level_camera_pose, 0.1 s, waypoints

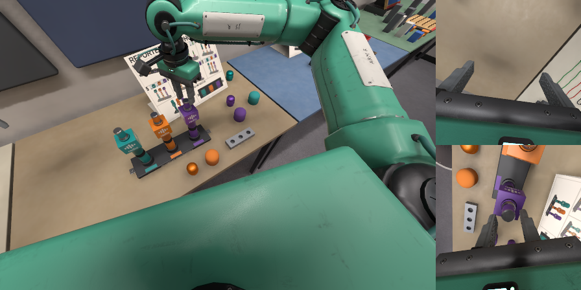R -104 330 371, 1 100 0, -86 1 51, 37. L -555 273 171, 0 100 -1, -58 -1 -82, 110. Base. Camera 571, 0 86 50, 100 0 0
R474582343501600500414501551037 L361568293500600499442499418110 B500500500

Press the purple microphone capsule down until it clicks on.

R474580342500600499414500551037 L362568293501600500442500419110
